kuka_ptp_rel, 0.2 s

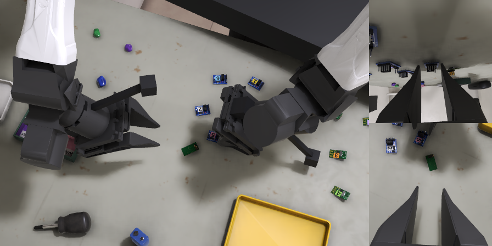R joints 16 52 77 58 56 76, 430 -54 69, -25 52 -82, 88 47 3, 31. L joints 30 27 134 -16 58 -37, 355 48 16, 15 -71 -69, 98 21 0, 27. Camera 691 126 862, -35 -17 -92, -46 89 2

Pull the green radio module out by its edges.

R: GRIP(30.8)
L: PTP_REL {A1 0.82, A2 -3.09, A3 -0.54, A4 1.49, A5 3.33, A6 3.49}
L: GRIP(27.1)
